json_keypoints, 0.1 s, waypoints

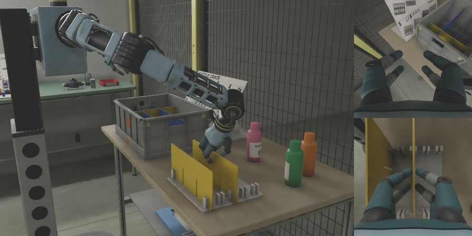R 409 -479 104, 0 50 -87, 100 0 0, 4, tips 19 -8 131, 19 13 131, -19 11 131, -19 -13 131. L 422 419 274, 54 -54 -64, -70 -71 0, 40, tips 19 28 131, 19 -28 131, -19 -28 131, -19 28 131. Base. Camera -138 -1371 525, 42 87 -27, 90 -44 -2
{"right": {"points": [409.4, -539.0, 208.1, 397.1, -479.0, 104.1, 421.5, -479.0, 104.1], "thumb": [18.7, -7.6, 130.9], "index": [18.6, 12.9, 130.7], "middle": [-18.6, 10.7, 131.0], "ring": [-18.6, -12.7, 130.7]}, "left": {"points": [356.7, 484.0, 351.5, 401.0, 398.2, 274.4, 443.1, 440.6, 274.5], "thumb": [18.6, 28.0, 130.5], "index": [18.6, -27.9, 131.1], "middle": [-18.6, -28.0, 130.7], "ring": [-18.6, 27.8, 131.0]}, "base": [0.0, 0.0, 0.000]}

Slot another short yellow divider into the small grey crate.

{"right": {"points": [409.3, -538.2, 208.1, 399.6, -478.4, 104.0, 419.6, -478.6, 103.9], "thumb": [18.7, -4.6, 130.6], "index": [18.6, 8.9, 130.7], "middle": [-18.6, 8.7, 131.0], "ring": [-18.6, -8.7, 130.7]}, "left": {"points": [356.2, 483.9, 351.2, 400.6, 397.7, 274.3, 443.4, 441.0, 274.6], "thumb": [18.7, 28.7, 130.4], "index": [18.6, -27.9, 130.9], "middle": [-18.6, -28.3, 130.5], "ring": [-18.6, 28.3, 130.6]}, "base": [0.0, -0.3, 0.000]}
